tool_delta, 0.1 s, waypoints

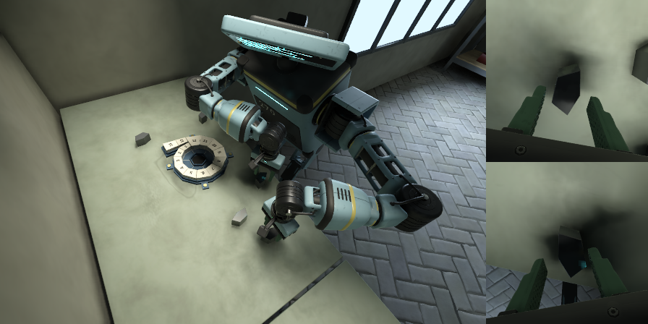R 136 706 510, 1 100 -1, -87 1 49, 51. L 154 704 289, -2 100 0, -53 -1 85, 51. Base. Camera 768, 6 78 63, 100 -8 0

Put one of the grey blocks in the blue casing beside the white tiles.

R500506514500500501500 L500500500500499499500 B500500500
